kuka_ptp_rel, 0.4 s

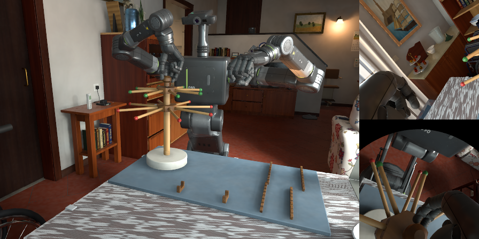R joints 114 20 -83 78 130 -109 -90, 423 -64 385, 24 -9 -97, -90 35 -26, 41, tips 15 18 125, 23 74 125, 6 75 125, -10 40 66, -21 39 59. L joints 86 64 -56 104 99 -55 -6, 523 221 383, 30 -30 -91, -64 64 -42, 7, tips 17 -31 106, 18 -63 108, 6 -43 74, -10 -40 66, -21 -39 60. Torso joints 271. Base. Camera 1423 279 476, -93 -27 -24, -28 96 1

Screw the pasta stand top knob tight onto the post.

R: PTP_REL {A1 9.51, A2 -3.62, A3 -14.24, A4 -0.27, A5 3.89, A6 -3.00, A7 -38.62}
R: GRIP(41.5)
L: PTP_REL {A1 0.04, A2 -0.16, A3 -0.06, A4 -0.12, A5 -0.10, A6 -0.03, A7 0.04}
L: GRIP(6.6)
